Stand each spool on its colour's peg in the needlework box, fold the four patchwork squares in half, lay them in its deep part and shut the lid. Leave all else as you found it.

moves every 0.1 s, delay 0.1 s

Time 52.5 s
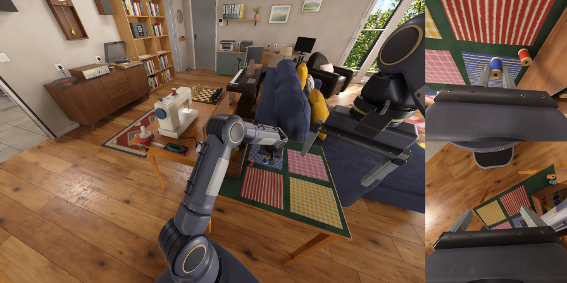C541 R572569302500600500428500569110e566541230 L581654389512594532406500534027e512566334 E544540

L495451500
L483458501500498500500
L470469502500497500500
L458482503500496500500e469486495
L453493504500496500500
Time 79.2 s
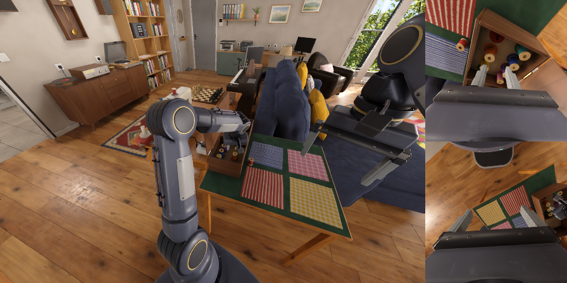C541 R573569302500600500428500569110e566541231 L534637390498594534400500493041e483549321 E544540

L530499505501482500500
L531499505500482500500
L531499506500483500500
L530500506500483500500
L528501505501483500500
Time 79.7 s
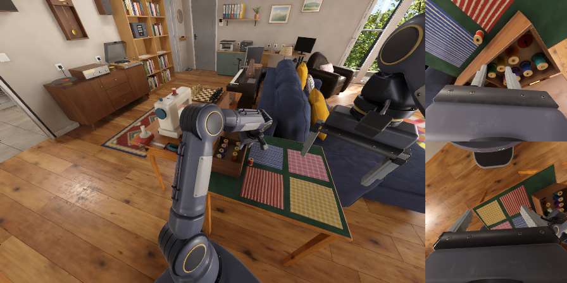C541 R572569302500600500428500569110e566541231 L548637393488594532406500465041e497554327 E544540

L526505504501483500500
L524511503500484500500
L520520503500487500500
L515532502
L509543501501498499500
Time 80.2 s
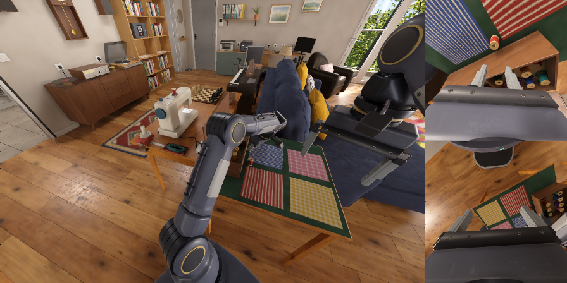C541 R572569302500600500428500569110e566541230 L560644396480594528419500441041e513564331 E544540

L502543500
L500539499500500500500
L500533499
L500526500
L499520499
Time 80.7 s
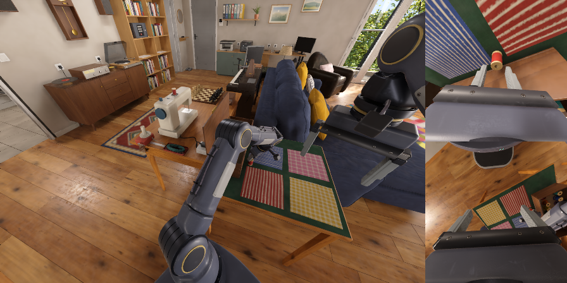C541 R572569302500600500428500569110e566541230 L562664396479594527419500441041e520572335 E544540

L500513499
L500507499
hold
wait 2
L500499499500500500495
hold
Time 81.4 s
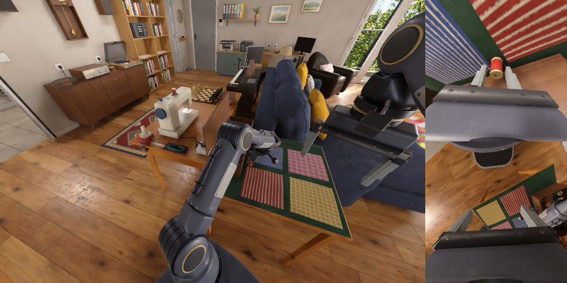C541 R572569302500600500428500569110e566541230 L562669396480594528419500441041e521574337 E544540

hold
L500499499500500500495
hold
L500499499500500500495
hold
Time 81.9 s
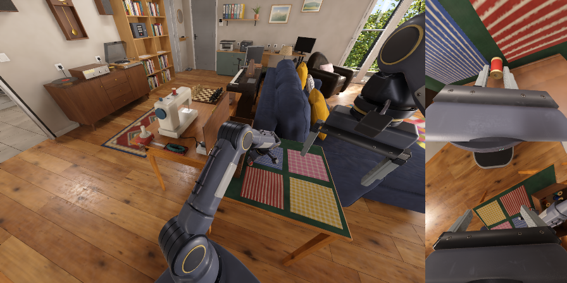C541 R572569302500600500428500569110e566541230 L562669396480594527419500441031e521575337 E544540

L500499499500500500495
hold
L500499499501500499495
hold
L499499499500500500500
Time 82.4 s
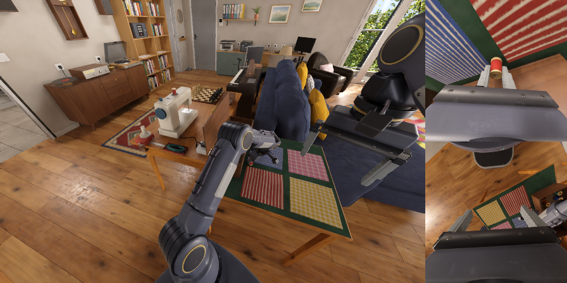C541 R572569302500600500428500569110e566541230 L562669396480594528419500441025e521574337 E544540

hold
hold
hold
L500490499500501500500e496498501
L501481499500502500500e493493499
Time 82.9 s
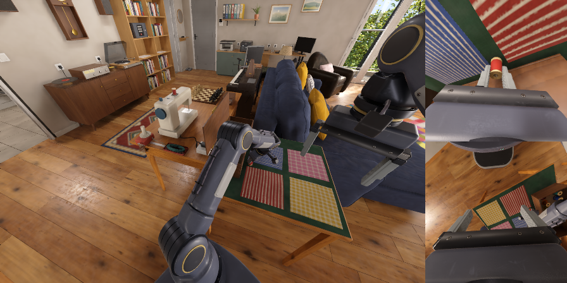C541 R572569302500600500428500569110e566541230 L562669396480594527419500441025e521574337 E544540

L501469498500503500500e491488496
L501462497500504500500
L501453497500504500500
L500450497500505500500
L499448496500506500500
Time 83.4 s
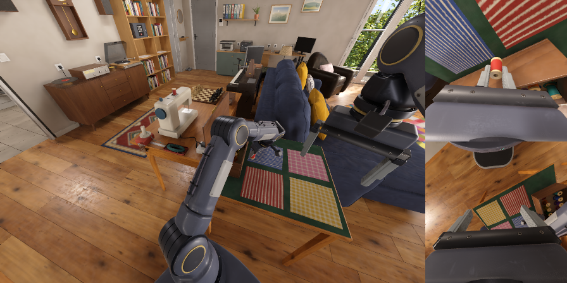C541 R572569302500600500428500569110e566541230 L562651395482594529416500446025e516568334 E544540

L496451494500506500500
L490463493500509500500
L485476492500514501500
L482488490500517501500
L481493489500517500500
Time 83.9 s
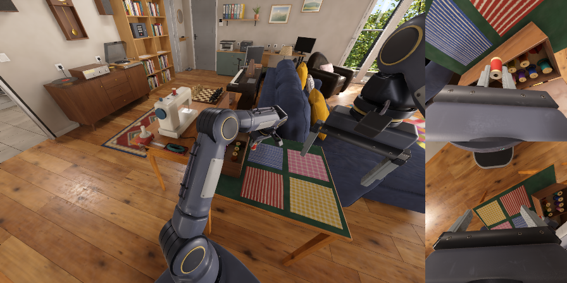C541 R572569302500600500428500569110e566541230 L558632392487594532407500463025e507558328 E544540

L480497489500517500500
L478499488500518500500
L477500487500518500500
L477500487500518500500
L477500487500517500500
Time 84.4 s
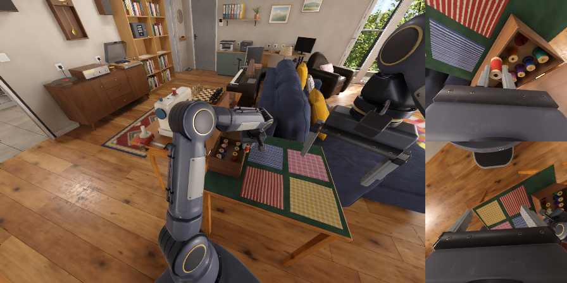C541 R572569302500600500428500569110e566541231 L547632387498594534400500493025e491550322 E544540

L477501487500518500500
L479502488500517500500
L481504490500515500500
L482508492499513500500
L483511493499511500500
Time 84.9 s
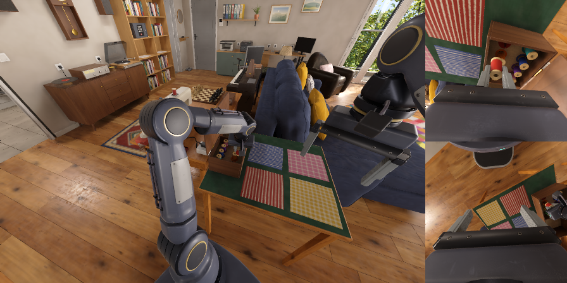C541 R573569302500600500428500569110e566541231 L537633381508594534403500523025e478546316 E544540

L486512494500508500500
L491510496501506500500
L495506498
hold
hold
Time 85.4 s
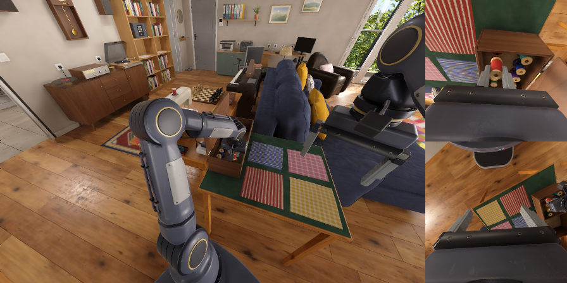C541 R573569302500600500428500569110e566541231 L531639380512594532406500534025e474546314 E544540

hold
L500500499
L500503499
L500505499
L500505499
L499505499
L499505499
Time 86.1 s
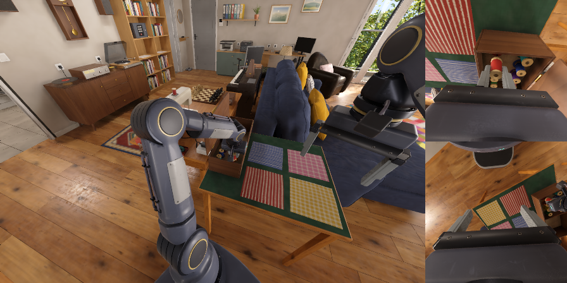C541 R573569302500600500428500569110e566541231 L532640380512594532406500534025e475546315 E544540

L500505499
L500505499
L500505498
L500505499
L500505499
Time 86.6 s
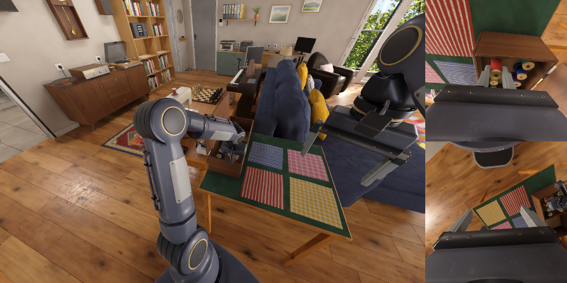C541 R573569302500600500428500569110e566541231 L531644380512594532406500534025e475547316 E544540

L500505499
L500505498
L500505499
L500505499
L500505499
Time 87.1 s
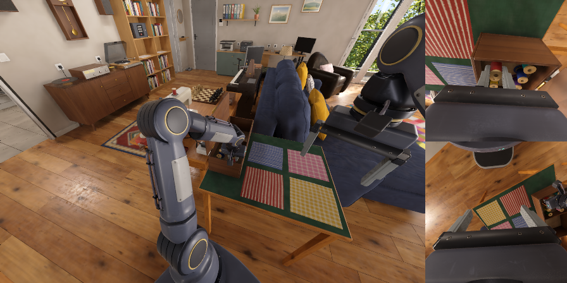C541 R573569302500600500428500569110e566541231 L531647380512594532406500534025e477547317 E544540

L500505499
L500505499
L500505499
L500505499
L500505499
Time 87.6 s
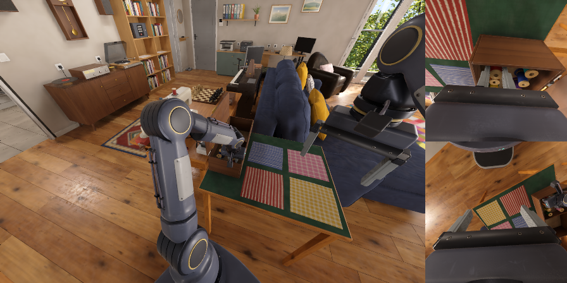C541 R573569302500600500428500569110e566541231 L531650380512594532406500534025e478548319 E544540

L499505499
L499504498
L500502498
hold
hold
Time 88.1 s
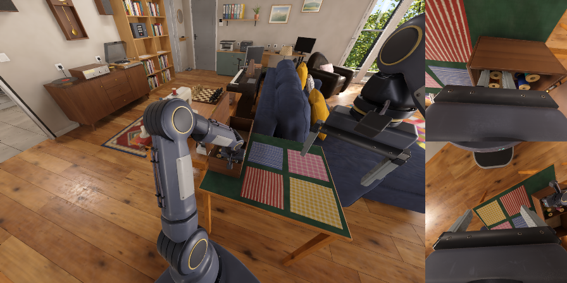C541 R573569302500600500428500569110e566541231 L531652380512594533406500534025e479548320 E544540

E493504
L500500499 E471518
E439538
E406558
E386571
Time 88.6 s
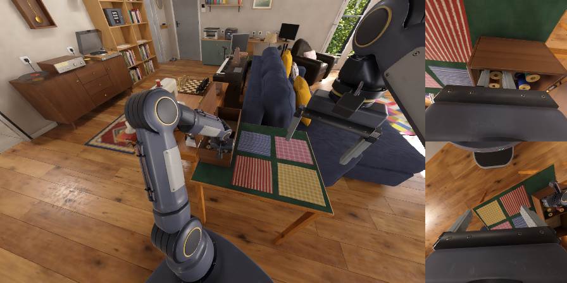C546 R562567312500600500419500559110e565539240 L511650383507594534402500521025e466547316 E536545

E383572
E401561
E435541
hold
hold
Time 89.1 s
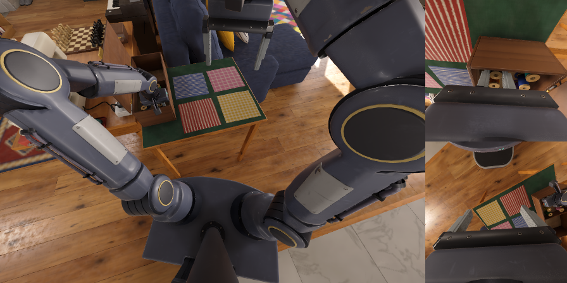C564 R515561333500600500401500513110e552533271 L435644370490594533404500471025e429540291 E507563

hold
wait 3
L501500499500500500516
hold
hold
hold
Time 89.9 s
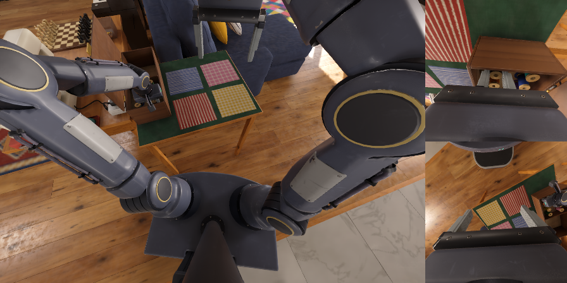C565 R512561333500600500401500510110e551533272 L432644369489594533405500468029e427540289 E506564

hold
hold
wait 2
L501491499
L501481499
L501469498
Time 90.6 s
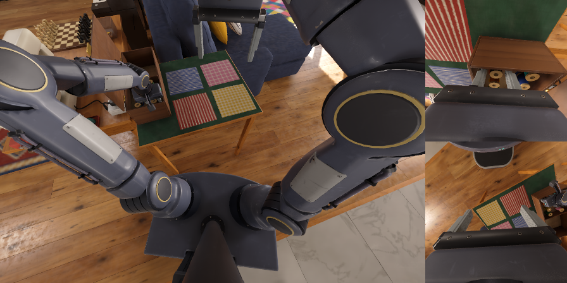C565 R512561333500600500401500510110e551533272 L432642369489594533405500469041e427540288 E506564

L502462496499501500500
L507456492498504500500
L512455487497508500500
L517455482495512500500
L521457478493515500500
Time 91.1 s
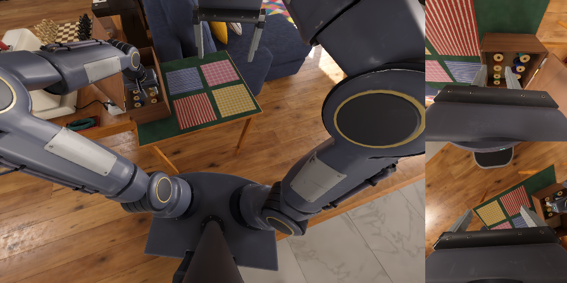C565 R512561333500600500401500510110e551533272 L435622365492595531403499476041e427536277 E506564

L523459475493516500500
L523459474493517500500
L523459475493516500500
L524459475492516500500
L522461475493516500500
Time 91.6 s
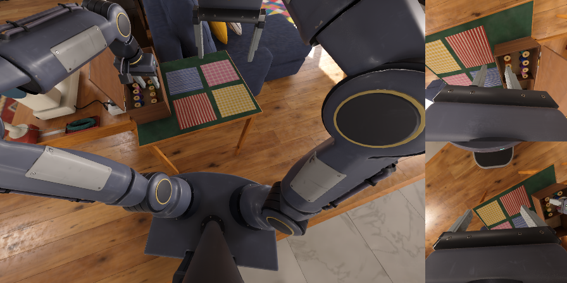C565 R512561333500600500401500510110e551533273 L447600353499598520400498505041e428534266 E506564

L520464477494515500500
L517469480494513500500
L514475484495510500500
L511481488496507500500
L508486491497505500500
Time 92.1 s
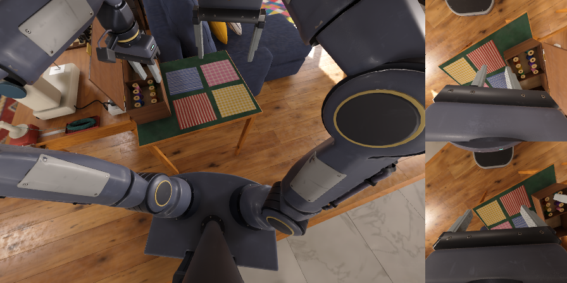C565 R512561333500600500401500510110e551533273 L455584343503599511404500527041e428534263 E506564

L505493495
hold
L501499499
hold
B501500501
B507500509
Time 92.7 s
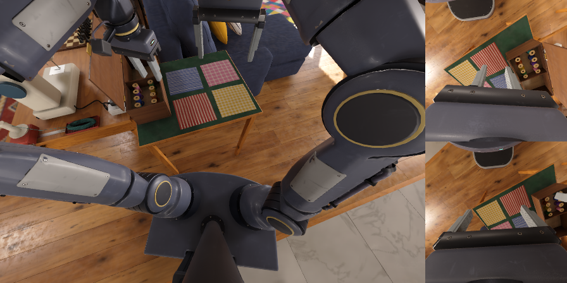C565 R512561333500600500401500510110e551533273 L457582341503600508405500530041e428534264 E506564

B520499523
B535499540
B547499554
B555500564
L500499500500501500500 B561500571
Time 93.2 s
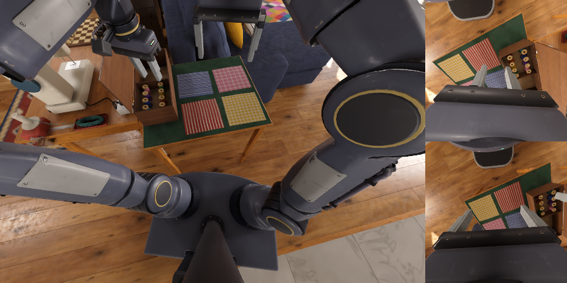C565 R512561333500600500401500510110e551533269 L457582341503600508405500530041e428534263 E506564

B562501573
B560501570
B552500561
B542499549
B530499535
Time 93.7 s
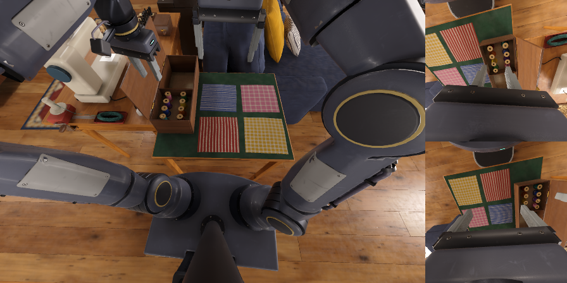C565 R512561333500600500401500510110e551533269 L457582341503600508405500531041e428534262 E506564

B514500517
hold
hold
L501500499
hold
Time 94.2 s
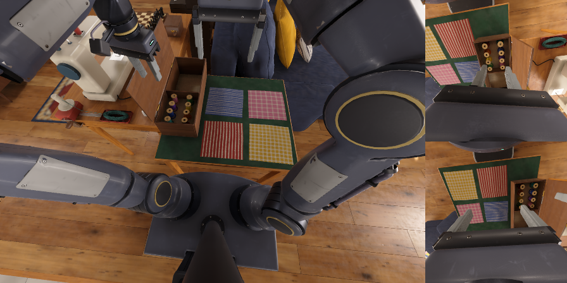C565 R512560333500600500401500510110e551532273 L457581341503600509405500531041e428534264 E506564

hold
hold
hold
R508506498500500500460
R516513497500500500460
R526520496500500500460
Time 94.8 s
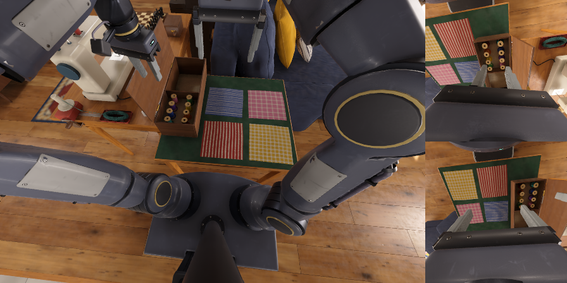C565 R513562333500600500401500510110e552532272 L457582341503600508405500531041e428534264 E506564

R532526495
R538532494500500500460
R542536494500500500460
R545537494500500500470
R545537493
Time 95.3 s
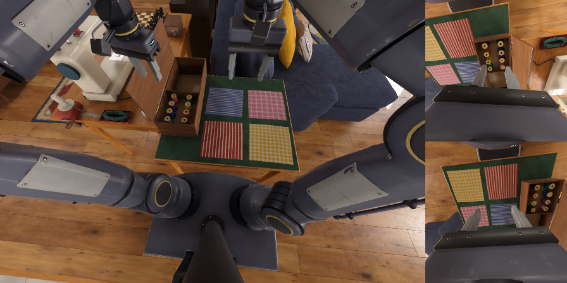C565 R529576331500600499401500510063e566531263 L457582341503600508405500531041e428534264 E506564

R544537493
R543537494
R544538494
R543536493501499500500
R543537493
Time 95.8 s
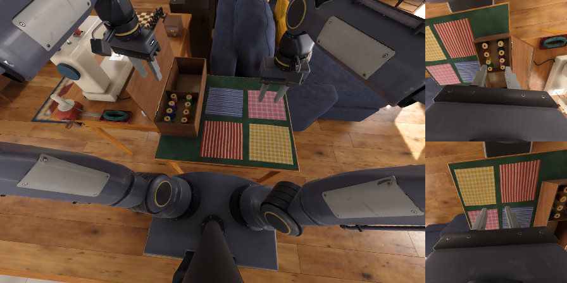C565 R552596328500600499400500510040e578532255 L457582341503600508405500531041e428534264 E506564

R542536494
R542536494
R543537494
R541539494
R540542494
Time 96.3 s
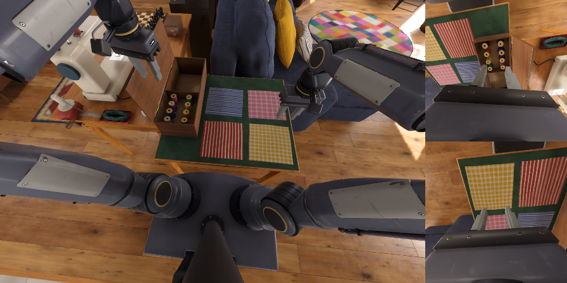C565 R574616326500600500400500509040e582533251 L457582341503600508405500531041e428534264 E506564

R536544494
R532547495
R526549496
R522552497e493505541
R515548497
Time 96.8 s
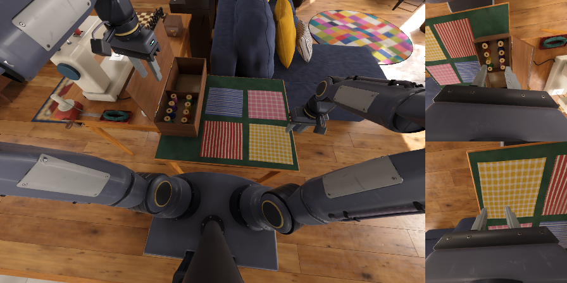C565 R592640323500600500400500509040e580534262 L457582341503600508405500531041e428534264 E506564

R510543498
R506535498
R504529499
R501522499
R501516499
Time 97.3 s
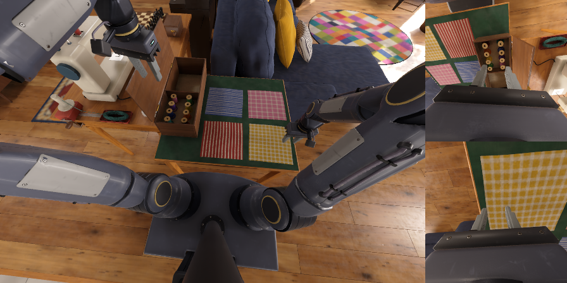C565 R597662323500600500400500509040e580540282 L457582341503600508405500531041e427534264 E506564

R500508499
hold
hold
hold
R500500500
hold
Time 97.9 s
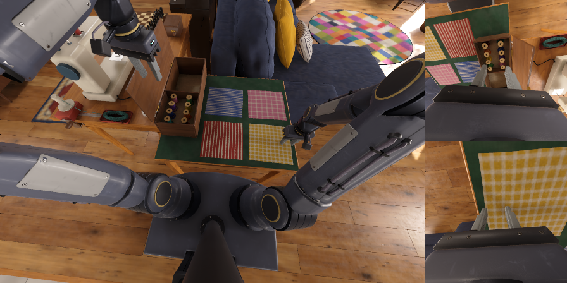C565 R597665322500600500400500509040e581540284 L457582341503600508405500531041e428534264 E506564

hold
R500501499
hold
R500502499
R500502499
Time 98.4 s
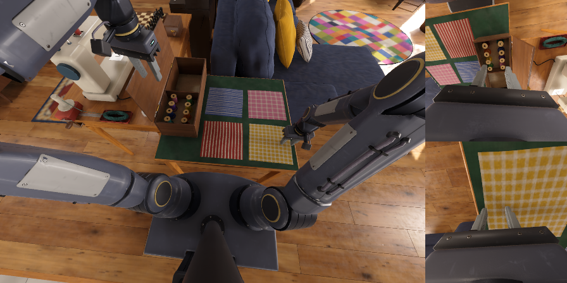C565 R597666323500600500400500509040e581541284 L457582341503600508405500531041e428534264 E506564

R500502499
R500502499
R500502499
R500502499
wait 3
R500502499500500500493
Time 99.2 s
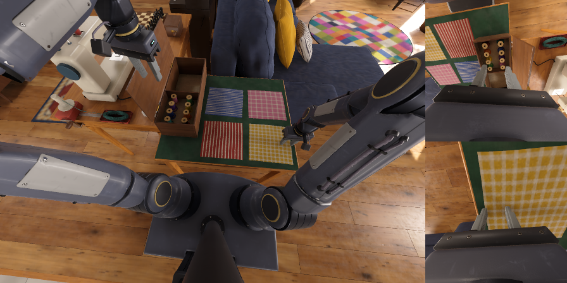C565 R597667323500600500400500509040e581541285 L457582341503600508405500531041e428534264 E506564

hold
hold
R500502499500500500504
hold
hold
R500501499
R500501499500500500504
R500502499
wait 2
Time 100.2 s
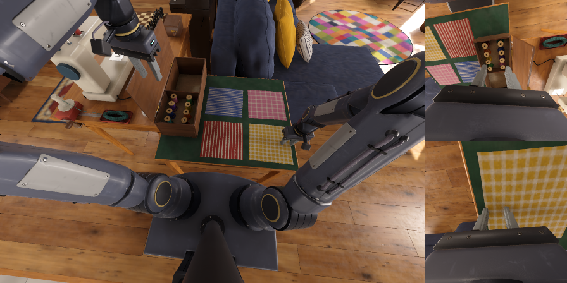C565 R597667323500600500400500509034e581541285 L457582341503600508405500531041e428534264 E506564

R500501499500500500504
hold
R500502499500500500504
hold
R500502499500500500504
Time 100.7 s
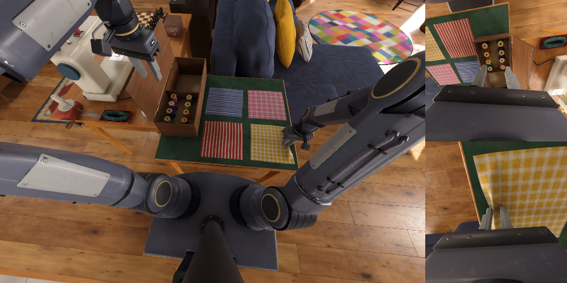C565 R597667323500600500400500509018e581541285 L457582341503600508405500531041e428534264 E506564

hold
R500502499500500500504
hold
R500501499500500500504
hold
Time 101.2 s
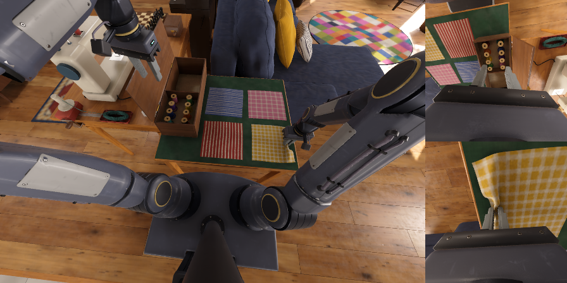C565 R597667323500600500400500509009e581541285 L457582341503600508405500531041e428534264 E506564

R500502499500500500504
hold
hold
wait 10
R498497499
R497493499
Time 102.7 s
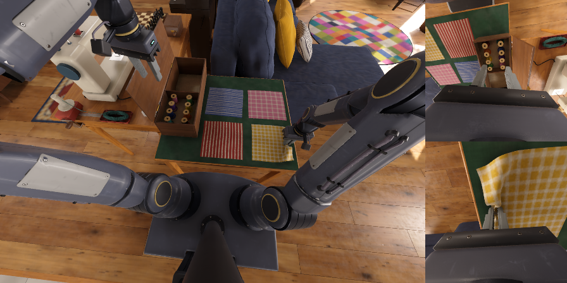C565 R597667323500600500400500509008e581541285 L457582341503600508405500531041e428534264 E506564

R496486499
R494481499
R491478500
R488478500
R484479501
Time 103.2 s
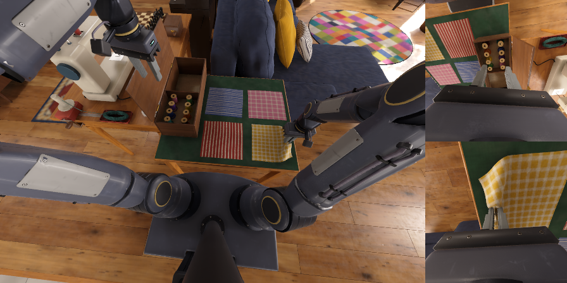C565 R593658323500600500400500509007e579537277 L457582341503600508405500531041e428534264 E506564

R482482501
R480486501
R480489501
R483492501
R486494500
